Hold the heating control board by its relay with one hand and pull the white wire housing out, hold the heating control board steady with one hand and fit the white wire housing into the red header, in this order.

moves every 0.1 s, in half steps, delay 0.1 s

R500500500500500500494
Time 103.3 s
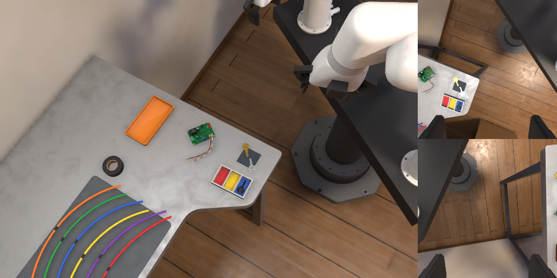C566 R518722442502599486437490423089e572678540 L547704366491599514597512480089e652673339

R487508485499514497500
R467518461496538494488
R447532438495560491500
R434538424491576491490
R426542416489582491500
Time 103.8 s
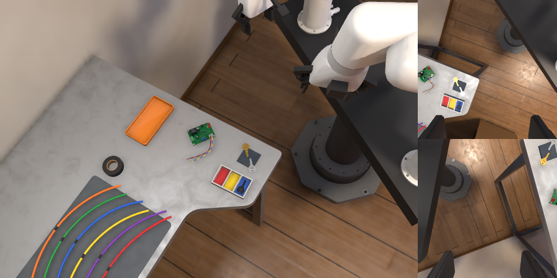C566 R511726433502599484418492444072e572674533 L547704366491599514597512480089e652673339

R424544412486586492491
R422542411485586495500
R421542413486588498491
R424542412485586500500
R424542412484586501490
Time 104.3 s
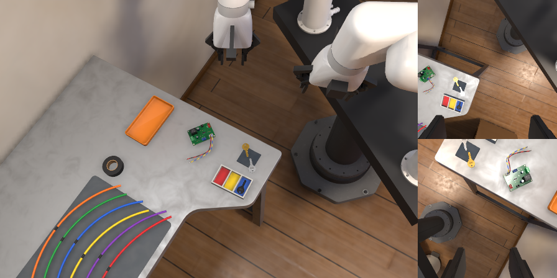C566 R492737412492597476401496514049e567669511 L547704366491599514597512480089e652673339

R421540413482586505500
R424542412483584508491
R425544413485582509500
R425550415487582509494
R433562425489570510500
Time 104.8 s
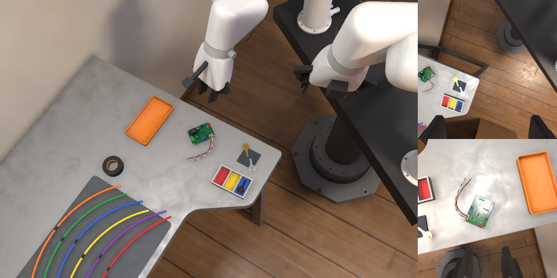C566 R474747392472593477434498575030e558672489 L547704366491599514597512480089e652673339

R446576445491552509500e480542409
R463576466495530506500
R478570481498514504500
R488548492
hold
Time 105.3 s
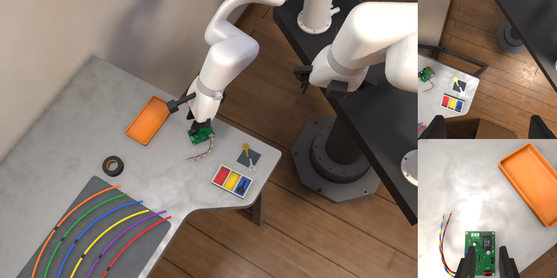C566 R463765381461591485462499593027e552682468 L547704366491599514597512480089e652673339

R498506499
hold
hold
R495522498500502500494
R490540493500502500493
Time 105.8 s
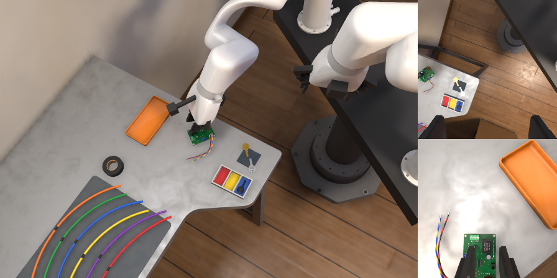C566 R463767381461591484462500593026e552682467 L547704366491599514597512480089e652673339

R489552495500500500500
R494540495
R496522498
R500514500500500500479
hold
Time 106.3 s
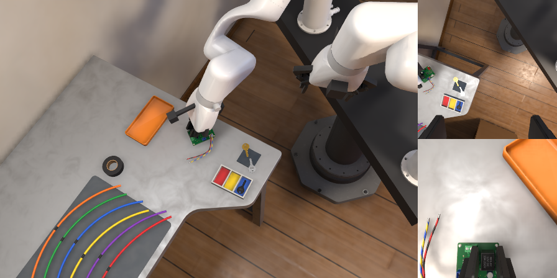C566 R462776380461591485462500593018e550685464 L547704366491599514597512480089e652673339

hold
hold
R500500500500498500500
R502496496500484500500
R505494494500466500500
R507494490498448499500
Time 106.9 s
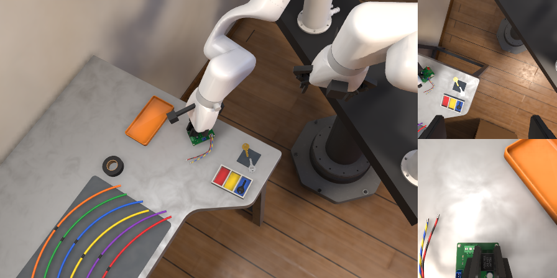C566 R462775380461591483459499591014e549685464 L547704366491599514597512480089e652673339

R510498487498436499500
R511500485499428497500
R514498484498424499500
R514496484498422499500
R517500486498422499500
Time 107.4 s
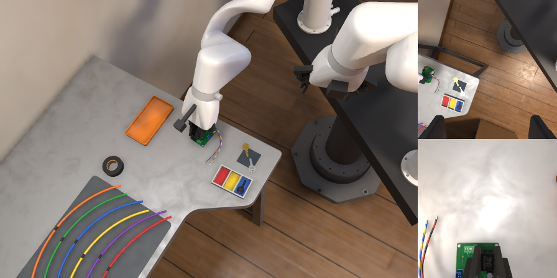C566 R464774377475591466419499558014e542684471 L547704366491599514597512480089e652673339

R519498487498424499500
R520500489499430497500
R518500490501438498500
R514506493501448498510
R509504495498470499506
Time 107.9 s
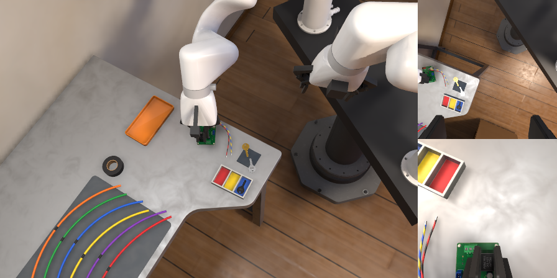C566 R468775374499591458400499501014e533686476 L547704366491599514597512480089e652673339

R503502499498488499500
hold
L496504500503500499494
L474518499508496497500
R500496500 L448538498518494495489
